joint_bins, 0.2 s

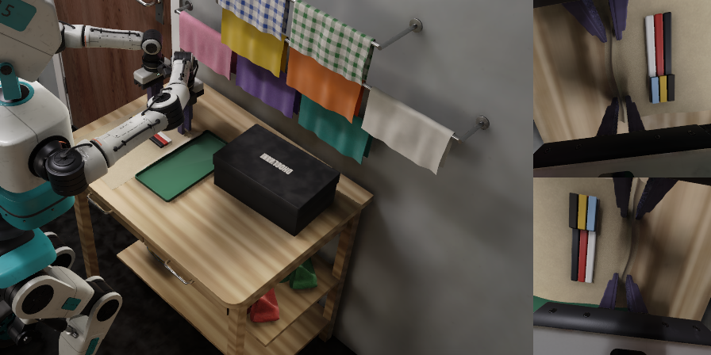R joints 94 2 -107 48 104 -80 -46, 588 -43 13, 0 0 -100, 100 -1 0, 18. L joints 88 13 -92 57 89 -86 -46, 587 97 13, 1 0 -100, -100 1 -1, 17. Torso joints 280. Base. Camera -542 -1353 1480, 55 46 -70, 69 -72 7

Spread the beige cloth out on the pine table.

128 130 128 132 127 129 130 32 128 130 128 131 128 128 129 29 128 128 128 128
